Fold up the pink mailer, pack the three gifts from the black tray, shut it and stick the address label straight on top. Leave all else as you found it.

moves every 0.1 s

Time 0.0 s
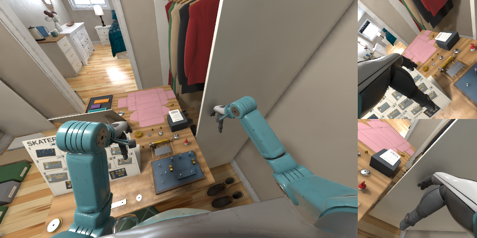C547 R551623358501600500483500599096t515488623i521606624m504606625e590601276 L450603314500600500517500401096t515512623i521394624m504394625e442611248 E490547

hold
B495499500
B483498500
B468496500
B455495500
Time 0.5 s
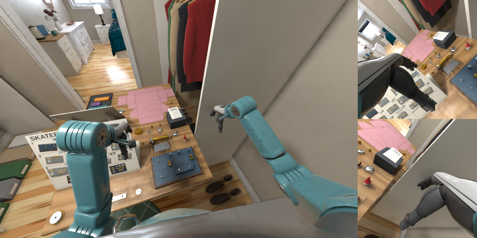C548 R552623357501600500483501599096t515488623i521606624m504606625e590601274 L450603313501600500517499401096t515512623i521394624m504394625e443611247 E490547

B449494500
B450494499
B457495499
B470496500
B486498500
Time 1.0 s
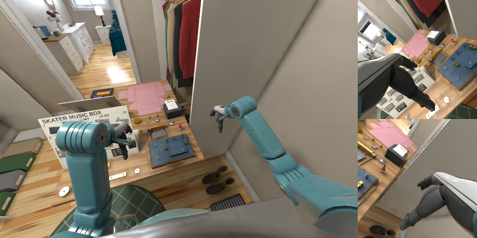C547 R551622358501600500483500599096t515488623i521606624m504606625e589601278 L449602314500600501517500401096t515512623i521394624m504394625e442611250 E490547

hold
hold
hold
hold
hold
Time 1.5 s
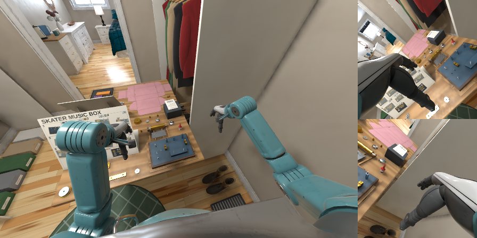C547 R551623358501600500483500599096t515488623i521606624m504606625e590601276 L450603314500600500517500401096t515512623i521394624m504394625e442611248 E490547

hold
hold
hold
hold
R499490499507499502500t500504501i500497501m500496500
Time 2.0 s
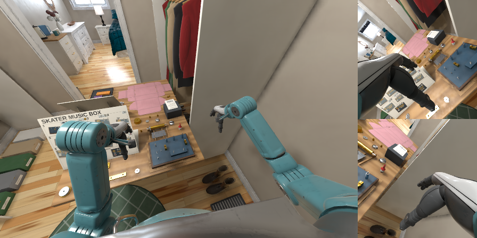C547 R551622358500600501483499598096t515488623i521606624m504606625e590601276 L450603314500600500517500401096t515512623i521394624m504394625e442611248 E490547

R496479499515498504500t500509501i500491501m500491500
R493472499518498504500t500511501i500489501m500488500
R489470499518498504500t500511500i500488500m500488500
R484467501518498504500t500510501i500495501m500497500
R480465502518497504500t500501500i500499500m500499500
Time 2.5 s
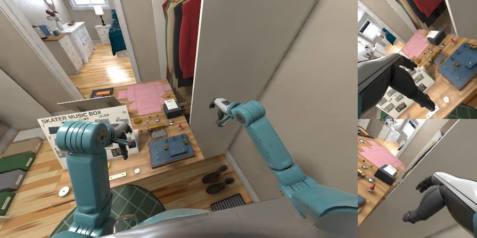C547 R545606359492594533480466592074t515503625i521592626m504593625e591603269 L450603314500600500517500401096t515512623i521394624m504394625e442611248 E490547

R475462503518497504500t500505500i500498500m500498500
R472460504517498505500t501518500i500488500m500492500
R470459505516498504500t500500499i500501500m500498500
R469460505515498504500t500496500i500502500m500499500
R470464505513498503500i500505499m500502500
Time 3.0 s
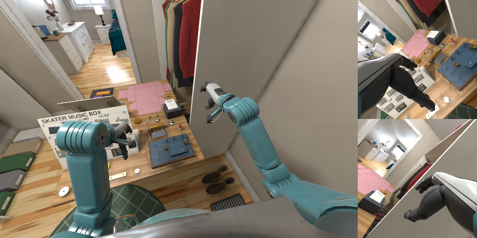C547 R529584362484579559480439577069t515506625i521590626m504590625e582606272 L450603314500600500517500401096t515512623i521394624m504394625e442611248 E490547

R474470504511498503500
R485482502
hold
R500500500
hold
hold
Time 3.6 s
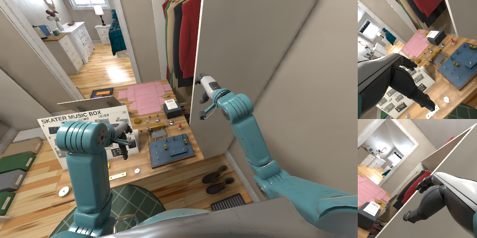C547 R524578363482574564480433572072t515504625i521590625m504590625e576606276 L450603314500600500517500401096t515512623i521394624m504394625e442611248 E490547

hold
L500499501
L500496505503500501500e495499503
L499490512507500503500e486498506
L499484520511499504500e477495511
L500478527516500505500e469491515
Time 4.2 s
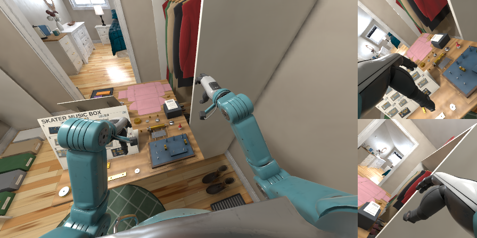C547 R524578363482574564480433572072t515504625i521590625m504590625e577606276 L449599319497600509517510402096t515512623i521394624m504394625e437610251 E490547

L501473531519501506500e461487518
L503470532521502506500e454482519
L503470531522503505500e449476519
L502473529522504504500e446470516
L500477526520506503500e445464512
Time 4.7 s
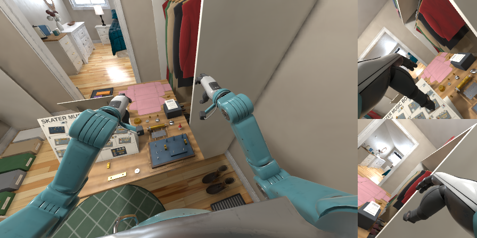C547 R524578363482575564480433572072t515504625i521590625m504590625e577606276 L450583337488588546511547412096t515512623i521394624m504394625e412599261 E490547

L496483522517507502500e446459507
L491489518513506500500e449457501
L485495515509505499500e454457496
L479498511506504498500e460459491
L476501508504503497500e466464487
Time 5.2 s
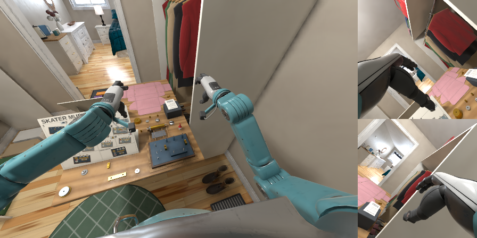C547 R524578363482574564480433572072t515504625i521590625m504590625e577606276 L446577347491576564503565424096t515512623i521394624m504394625e387577262 E490547

L476502505502502497500e474469487
L479502503501501497500e481476488
L485501502501500498500e487483491
L491500501e493490495
L497500500500500499500
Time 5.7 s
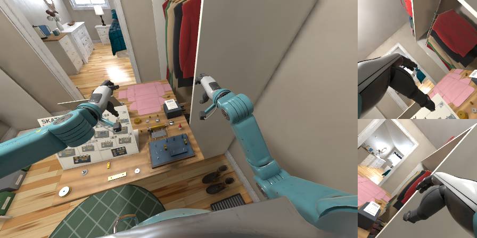C547 R524578363482574564480433572072t515504625i521590625m504590625e577606276 L435578349496574567504567426096t515512623i521394624m504394625e378566256 E490547

hold
L500500500
hold
E503501
E516505
E533510
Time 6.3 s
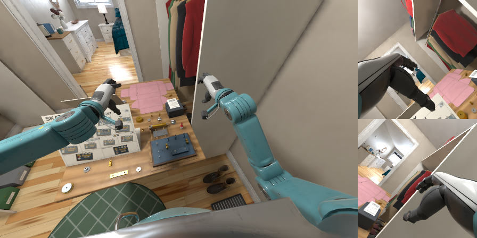C548 R529578363484575565483433573072t515504625i521590625m504590625e578605273 L439578351499574567502567426096t515512623i521394624m504394625e379565261 E492548

E541512
E531509
hold
hold
hold
hold
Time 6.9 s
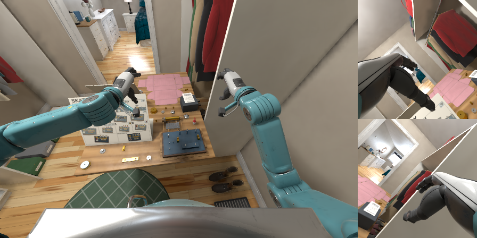C550 R546577358493575566492433574072t515504625i521590625m504590625e583605263 L456577359507574567492567426096t515512623i521394624m504394625e384564277 E500550

hold
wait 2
Le504513497
Le508526493
Le511532491
L501500500e514532491
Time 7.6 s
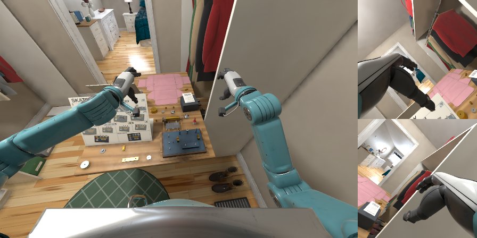C550 R546577358493575566492433574072t515504625i521590625m504590625e583605263 L456577359507575566492567426096t515512623i521394624m504394625e386573274 E500550

L501500500e518533490
Le521534489
Le524534489
Le528534489
Le532533489
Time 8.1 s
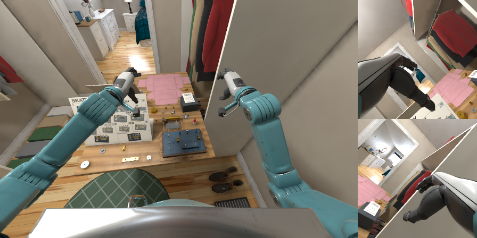C550 R546577358493575566492433574072t515504625i521590625m504590625e583605263 L456577359508574566492567426096t515512623i521394624m504394625e398591269 E500550

Le536531490
Le539528490
Le543525490
Le544521491
Le530513495
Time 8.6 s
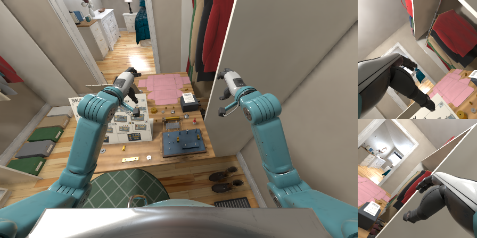C550 R546577358493575566492433574072t515504625i521590625m504590625e583605263 L456577359508574566492567426096t515512623i521394624m504394625e419605263 E500550

hold
hold
hold
B500503500
B500509501
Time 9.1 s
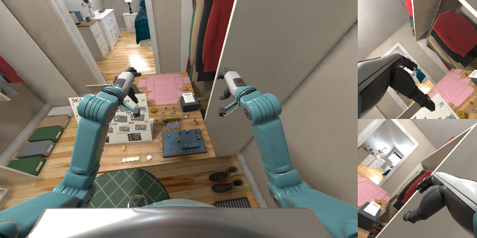C550 R545577358493575566493433574072t515504625i521590625m504590625e583605263 L455577359507574567492567426096t515512623i521394624m504394625e421606263 E500550

B499517503
B499525504
B498533504
B498540505
B497546507
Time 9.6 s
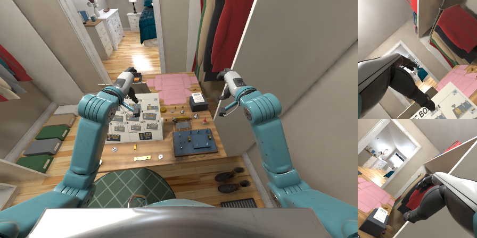C550 R546577358493575566493433574072t515504625i521590625m504590625e585605263 L455577359507574567492567426096t515512623i521394624m504394625e424606263 E500550

B497552507
B497557508
B497561508
B496564509
B496566509
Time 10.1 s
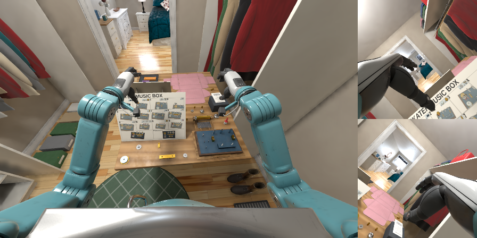C550 R546577358493575566493433574072t515504625i521590625m504590625e583605263 L455577359507574567492567426096t515512623i521394624m504394625e421606263 E500550

B496567510
B496568510
B496568509
B496566509
B496564509
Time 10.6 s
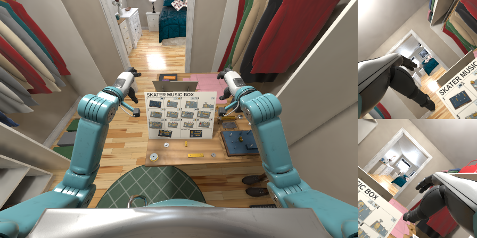C550 R546577358493575566492433574072t515504625i521590625m504590625e587605263 L456577359507574567492567426096t515512623i521394624m504394625e426606263 E500550

B496560508
B497556507
B497551507
B498545507
B498539506
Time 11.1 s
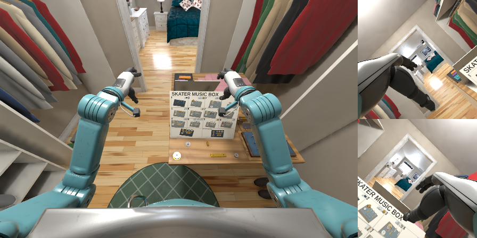C550 R546577358493575566492433574072t515504625i521590625m504590625e583605263 L456577359507574567492567426096t515512623i521394624m504394625e422606263 E500550

B498532504
B498524503
B499516502
B500509501
B500503499
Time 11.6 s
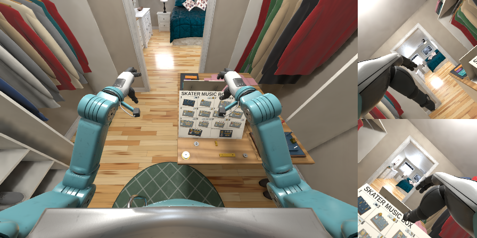C550 R546577358493575566492433574072t515504625i521590625m504590625e583605263 L456577359507574567492567426096t515512623i521394624m504394625e422606263 E500550

B500503494
B500507487
B500512481
B500516474
B501519467
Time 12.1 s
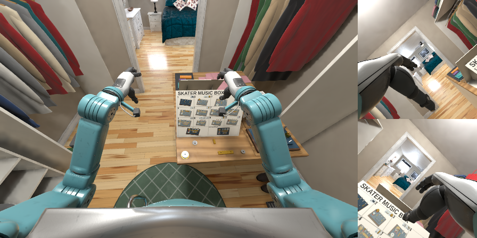C550 R546577358493575566492433574072t515504625i521590625m504590625e584605264 L456577359507574567492567426096t515512623i521394624m504394625e422606262 E500550

B501522461
B501526456
B501529451
B502532445
B502534440
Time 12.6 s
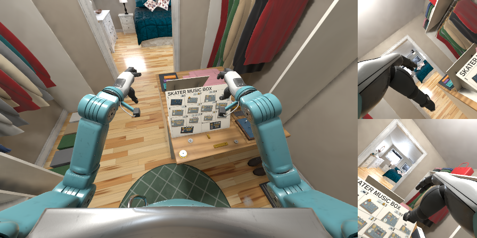C550 R546577358493574566492433574072t515504625i521590625m504590625e584605265 L456577359507574567492567426096t515512623i521394624m504394625e423606261 E500550

B502537436
B502539432
B503541428
B503543425
B503544423
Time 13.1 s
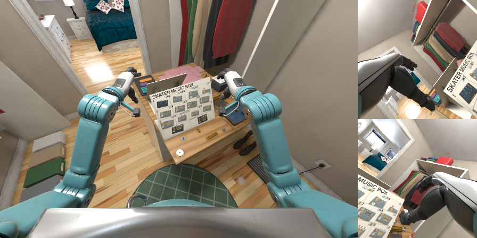C550 R546577358493574566492433574072t515504625i521590625m504590625e583605263 L456577359507574567492567426096t515512623i521394624m504394625e422606263 E500550

B503545421
B504546419
B504547419
B504547419
B503547418
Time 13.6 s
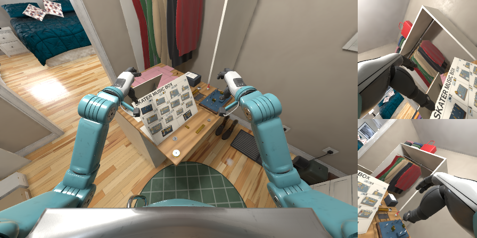C550 R546577358493574566492433574072t515504625i521590625m504590625e583605263 L456577359507574567492567426096t515512623i521394624m504394625e422606263 E500550

B503546419
B503545421
B503545422
B503543424
B503541428
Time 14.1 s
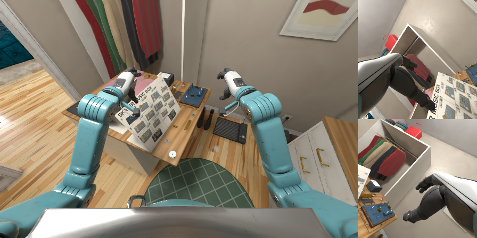C550 R546577358493574566492433574072t515504625i521590625m504590625e585605266 L456577359507574567492567426096t515512623i521394624m504394625e423606261 E500550

B503540431
B502538435
B502535439
B502532444
B501529449
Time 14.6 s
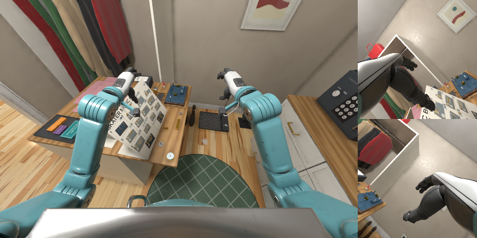C550 R546577358493574566492433574072t515504625i521590625m504590625e584605265 L456577359507574567492567426096t515512623i521394624m504394625e423606261 E500550

B501526455
B501523460
B501519466
B500515473
B500512479
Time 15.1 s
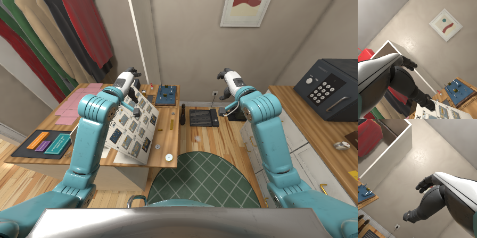C550 R546577358493575566492433574072t515504625i521590625m504590625e584605264 L456577359507574567492567426096t515512623i521394624m504394625e422606262 E500550

B500509485
B500505492
B500502498
B500505500
B500511500
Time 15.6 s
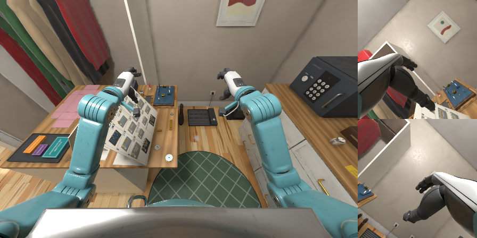C550 R545577358493575566493433574072t515504625i521590625m504590625e583605263 L455577359507574567492567426096t515512623i521394624m504394625e421606263 E500550

B500519500
B500525500
B500531500
B500537500
B500542500
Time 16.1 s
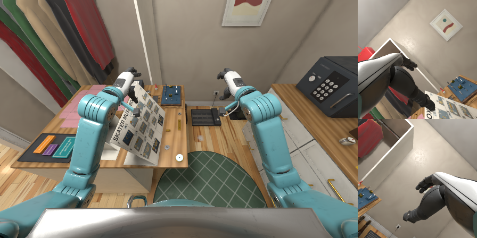C550 R546577358493575566493433574072t515504625i521590625m504590625e582605263 L455577359507574567492567426096t515512623i521394624m504394625e421606263 E500550

B500547500
B500552500
B500556500
B500559500
B500563500
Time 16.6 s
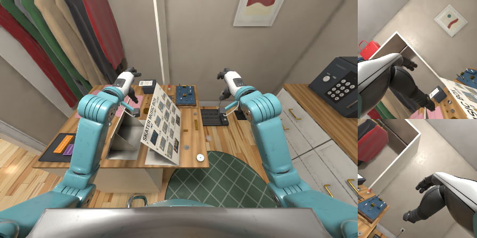C550 R546577358493575566493433574072t515504625i521590625m504590625e586605263 L455577359507574567492567426096t515512623i521394624m504394625e425606263 E500550

B500566500
B500568500
B500569500
B500570500
B500570500
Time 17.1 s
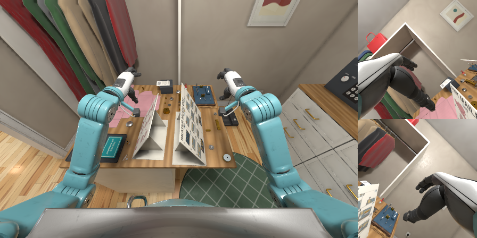C550 R546577358493575566492433574072t515504625i521590625m504590625e587605263 L456577359507574567492567426096t515512623i521394624m504394625e425606263 E500550

B500570500
B500569500
B500568500
B500566500
B500563500
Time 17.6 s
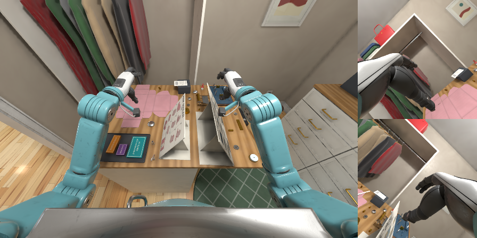C550 R546577358493575566492433574072t515504625i521590625m504590625e583605263 L456577359507574567492567426096t515512623i521394624m504394625e422606263 E500550

B500560500
B500557500
B500553500
B500548500
B500542500
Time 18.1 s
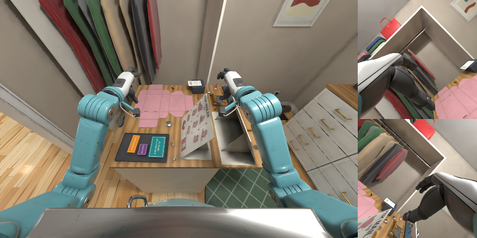C550 R546577358493575566492433574072t515504625i521590625m504590625e586605263 L456577359507574567492567426096t515512623i521394624m504394625e424606263 E500550

B500537500
B500532500
B500526500
B500520501
B500513501
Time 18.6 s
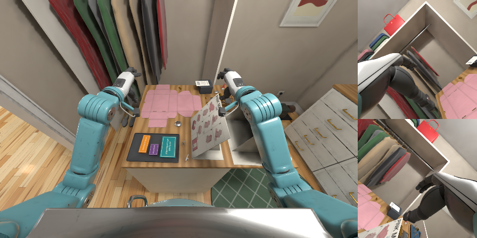C550 R546577358493575566492433574072t515504625i521590625m504590625e584605263 L456577359507574567492567426096t515512623i521394624m504394625e423606263 E500550

B500507500
hold
hold
hold
hold
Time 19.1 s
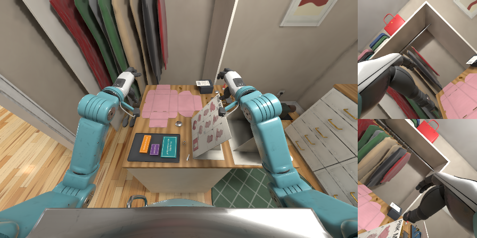C550 R546577358493575566493433574072t515504625i521590625m504590625e583605263 L456577359507574567492567426096t515512623i521394624m504394625e421606263 E500550

hold
B500503500
B500510500
B499522500
B498534500
